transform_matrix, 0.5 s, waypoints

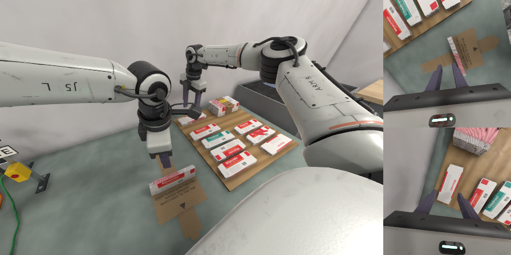R 614 -393 962, 12 1 -99, -99 -12 -12, 68. L 389 -134 976, 12 -6 -99, -90 41 -13, 32. Base. Camera 138 -50 1315, 62 -46 -64, -59 -81 0
right matrix: 0.118 -0.986 0.116 0.614 -0.993 -0.118 0.013 -0.393 0.001 -0.117 -0.993 0.962; gripper: 0.068
left matrix: -0.416 -0.901 0.121 0.389 -0.909 0.412 -0.058 -0.134 0.002 -0.134 -0.991 0.976; gripper: 0.032
base: 0.000 0.000 0.000

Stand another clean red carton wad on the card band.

right matrix: -0.084 -0.997 0.000 0.621 -0.996 0.084 0.004 -0.391 -0.004 0.001 -1.000 0.954
left matrix: -0.734 -0.644 0.216 0.424 -0.679 0.695 -0.235 -0.165 0.002 -0.319 -0.948 0.991
